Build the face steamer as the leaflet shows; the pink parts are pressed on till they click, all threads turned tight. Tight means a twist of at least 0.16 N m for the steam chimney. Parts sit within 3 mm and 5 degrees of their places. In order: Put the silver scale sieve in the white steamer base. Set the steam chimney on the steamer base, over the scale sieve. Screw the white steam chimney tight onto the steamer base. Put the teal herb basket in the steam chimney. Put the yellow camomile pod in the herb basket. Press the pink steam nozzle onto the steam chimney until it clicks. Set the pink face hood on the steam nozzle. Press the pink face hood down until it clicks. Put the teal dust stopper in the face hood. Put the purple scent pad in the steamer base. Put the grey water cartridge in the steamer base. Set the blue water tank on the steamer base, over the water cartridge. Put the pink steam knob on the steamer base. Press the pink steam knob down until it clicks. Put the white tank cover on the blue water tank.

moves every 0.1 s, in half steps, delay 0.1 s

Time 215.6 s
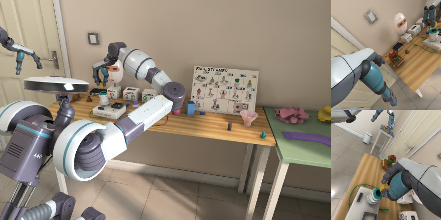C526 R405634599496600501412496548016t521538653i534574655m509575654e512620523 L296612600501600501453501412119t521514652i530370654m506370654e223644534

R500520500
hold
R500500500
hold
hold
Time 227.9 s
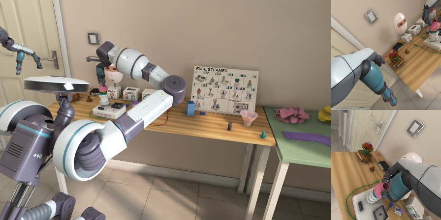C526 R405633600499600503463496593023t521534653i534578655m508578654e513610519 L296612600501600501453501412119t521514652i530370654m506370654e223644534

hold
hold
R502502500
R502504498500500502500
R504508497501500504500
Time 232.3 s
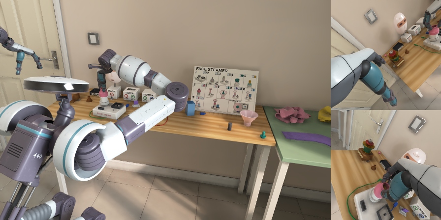C526 R406641599495600505463494593022t520535653i535577655m509578655e516618518 L296612600501600501453501412119t521514652i530370654m506370654e223644534

Re500494498
hold
hold
R502496500
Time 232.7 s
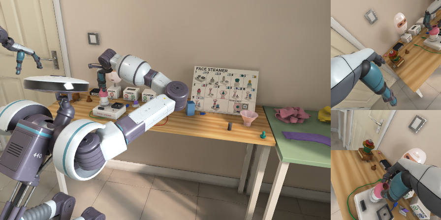C526 R406641599495600505464494593022t520534653i535577655m509577655e516617518 L296612600500600501453501412119t521514652i530370654m506370654e223644534

E491507
E468527
E437554
E413575
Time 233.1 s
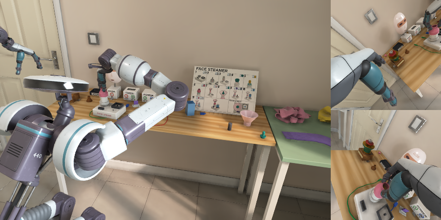C526 R406641599495600505463494593022t521534653i535577655m509577655e516617518 L296612600501600501453501412119t521514652i530370654m506370654e223644534

E408579
E426563
hold
hold
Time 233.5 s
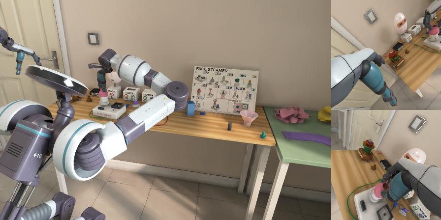C526 R406641599495600505463494593022t521534653i535577655m509577655e516617518 L296612600501600501453501412119t521514652i530370654m506370654e223644534

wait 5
R500498500t502518495i498491497m500492496
Rt500499500i500499500m500499500
R500500500i500501500m500501500
R500502500
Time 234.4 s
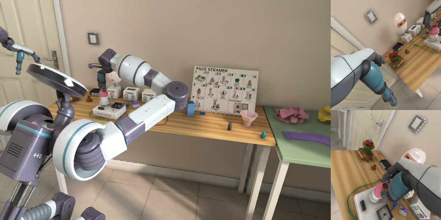C526 R406641600495600504464494593025t521532653i536578656m509578655e516617518 L296612600501600501453501412119t521514652i530370654m506370654e223644534

Rt500501500i500501500m500501500
Rt500500499m500501500
Rt500496500i500505500m500505500
R500500500t500493500i499511499m500510500
R500486500t501491500i498512499m500511500
R502470499t501491500i498511499m500510499
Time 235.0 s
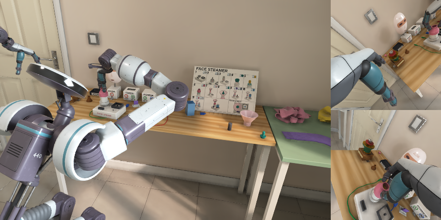C526 R406641599495600504463494593035t520528653i535584655m509584655e516618518 L296612600501600501453501412119t521514652i530370654m506370654e223644534

R506452498500502500500t501491500i499509500m500509500
R514444496500506500500t500490500i500509500m500510500
R533442495500508500500t500490500i500510500m500511500e508466476
R552446492499510498500t500489500i500510500m500511500
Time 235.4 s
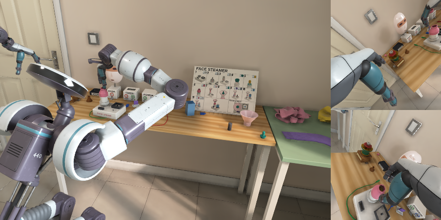C526 R407633599495600504465494594060t521517653i534598655m509597655e515614517 L296612600501600501453501412119t521514652i530370654m506370654e223644534

R578452487499512498500t500489500i500511500m500511500
R594458483500514500500t500489500i500511500m500510500
R607468485500516500500t500489500i500511500m500510500e547500436
R612474484499518498500t500489500i500510500m500511500e545502434
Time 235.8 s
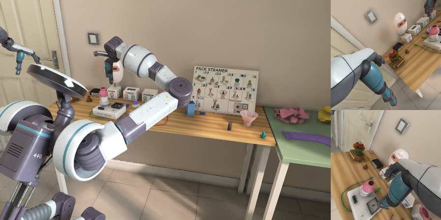C526 R421623597496600505473495596088t521503653i534612655m509612655e521610508 L296612600501600501453501412119t521514652i530370654m506370654e223644534

R613482483499518498500t500489500i500510500m500511500e542500432
R613490483499520498500t500490498i500510499m500511499
R613492483499520498500i500507499m500508500
R613494483499520498500
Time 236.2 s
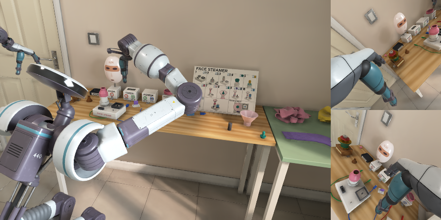C526 R441619594497600505483495598114t521490653i534624655m509624655e530611495 L296613600501600501453501412119t521514652i530370654m506370654e223644534

R615498482499520498500e533510433
R615502482499520498500e529510435
R615504482499520498500e528514436
R613506483499522498500e524514441
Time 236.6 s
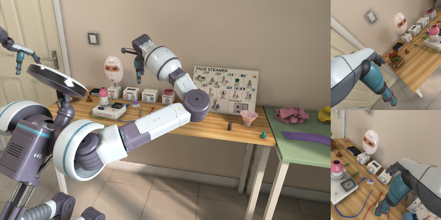C526 R468618590498600504499495600119t521486651i534630654m509630655e537614481 L296612600501600501453501412119t521514652i530370654m506370654e223644534

R614508485499522498500e522516442
R613508483499522498500e518514447
R613512483499522498500e518520450
R613512483499522498500e516520451
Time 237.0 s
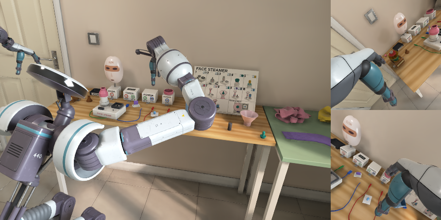C526 R491620587499600504514496599119t521486651i534630654m509630655e541617470 L296612600501600501453501412119t521514652i530370654m506370654e223644534

R613516483499522498500e513514453
R613516483499524498500
R613516483499524498500
R612518484499522498500
